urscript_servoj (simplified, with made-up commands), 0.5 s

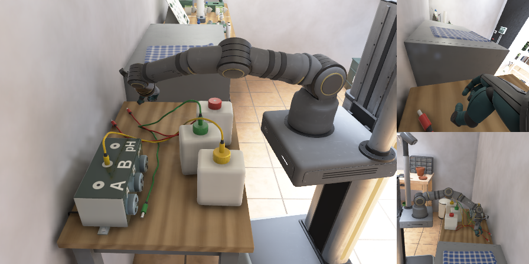R joints -4 71 -44 57 -1 60 140, 564 -293 47, 37 -34 -86, -78 -61 -10, 11, tips 14 23 90, 15 56 91, 5 37 61. Torso joints 529. Base. Camera 522 714 591, -13 -81 -57, -99 15 1
servoj([-0.0687, 1.2347, -0.7651, 0.9955, -0.0093, 1.0455, 2.4389])
rq_move(221)
set_thumb([0.014, 0.023, 0.090])
set_index([0.015, 0.056, 0.091])
set_middle([0.005, 0.037, 0.061])
set_torso([0.529])
set_base([0.000, 0.000, 0.0000])

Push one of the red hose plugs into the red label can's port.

servoj([-0.0181, 1.2781, -0.7616, 0.8932, 0.0022, 1.0967, 2.4500])
rq_move(234)
set_thumb([0.014, 0.024, 0.090])
set_index([0.014, 0.056, 0.091])
set_middle([0.005, 0.037, 0.063])
